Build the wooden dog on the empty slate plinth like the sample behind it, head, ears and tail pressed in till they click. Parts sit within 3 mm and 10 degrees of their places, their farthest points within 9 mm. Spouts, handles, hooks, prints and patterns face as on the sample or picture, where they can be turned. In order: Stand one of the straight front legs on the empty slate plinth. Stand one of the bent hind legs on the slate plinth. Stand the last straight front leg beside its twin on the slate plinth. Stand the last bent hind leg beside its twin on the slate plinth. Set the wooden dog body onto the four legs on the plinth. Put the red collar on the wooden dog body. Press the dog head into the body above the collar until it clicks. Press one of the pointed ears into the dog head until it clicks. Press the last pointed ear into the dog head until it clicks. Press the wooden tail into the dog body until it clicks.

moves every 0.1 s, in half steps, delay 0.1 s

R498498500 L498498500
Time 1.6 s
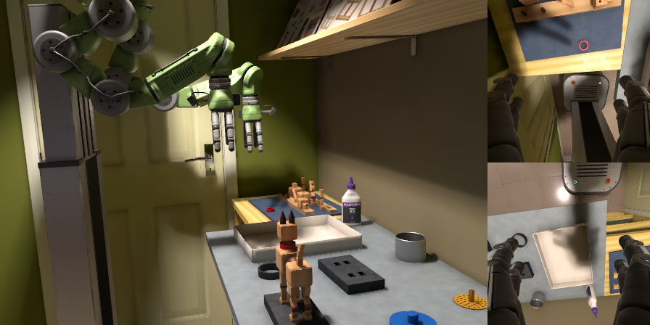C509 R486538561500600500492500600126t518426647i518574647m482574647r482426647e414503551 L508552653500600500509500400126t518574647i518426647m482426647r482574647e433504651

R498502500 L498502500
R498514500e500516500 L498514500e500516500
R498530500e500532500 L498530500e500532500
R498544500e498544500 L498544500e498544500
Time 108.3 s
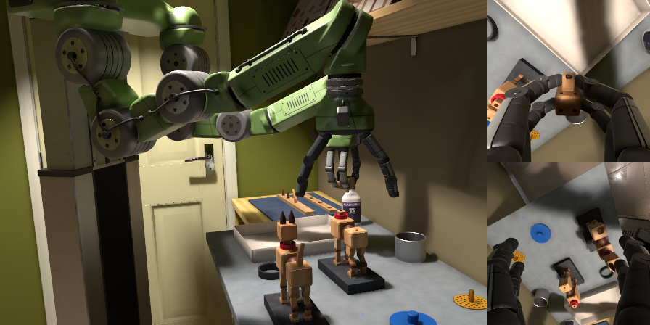C509 R541544434500600500403500523126t518426647i518574647m482574647r482426647e474504466 L564564538500600500563500578010t518513646i518486646m482478646r482520646e496524567

L473490395498566500500
L465494402498558498500
L459500413498550500500
L466510441498534500500
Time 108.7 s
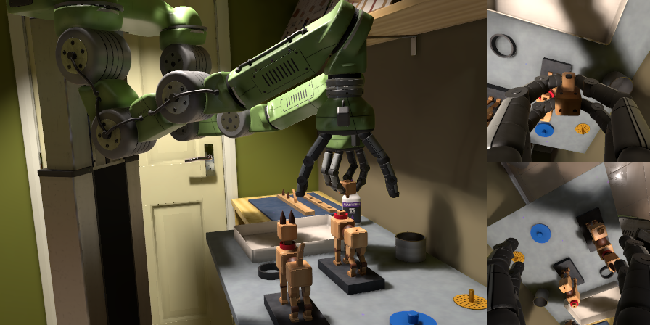C509 R541544434500600500403500523126t518426647i518574647m482574647r482426647e474504466 L559563517500600500591500541010t518513646i518486646m482478646r482520646e497521558

L478516467498520500500
L488514490500510500500
L496504499
Le495470505
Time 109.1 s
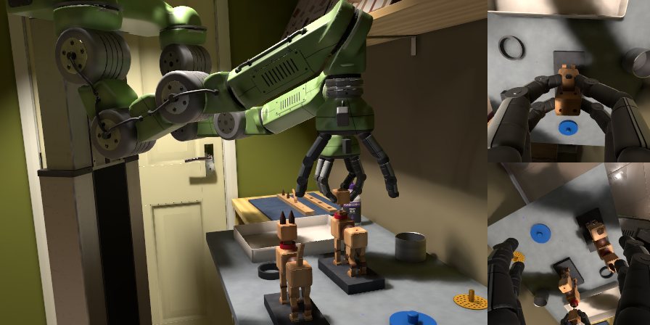C509 R541544434500600500403500523126t518426647i518574647m482574647r482426647e474504466 L554566508500600500597500523010t518513646i518486646m482478646r482520646e495522554

L499498504498498500500
hold
hold
hold
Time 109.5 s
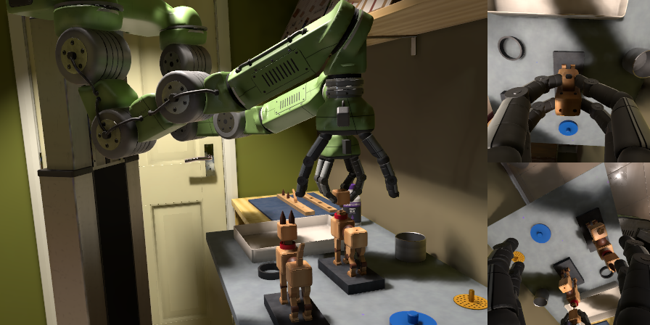C509 R541544434500600500403500523126t518426647i518574647m482574647r482426647e474504466 L554566508500600500597500524010t518513646i518486646m482478646r482520646e495522555

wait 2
L497500504
hold
Le500474500
hold
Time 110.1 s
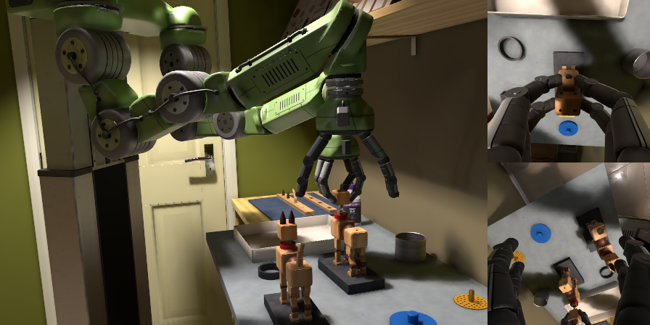C509 R541544434500600500403500523126t518426647i518574647m482574647r482426647e474504466 L554566508500600500597500524010t518513646i518486646m482478646r482520646e495522555

L500498502
L500500502
L500504502498502502500
L500508502495502503500
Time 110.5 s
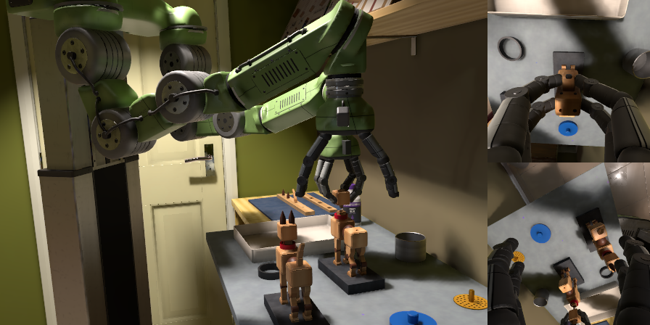C509 R541544434500600500403500523126t518426647i518574647m482574647r482426647e474504466 L554566508500600500597500524010t518513646i518486646m482478646r482520646e495521555

L500508502
L498506502
L496506501
L498506502i500541471
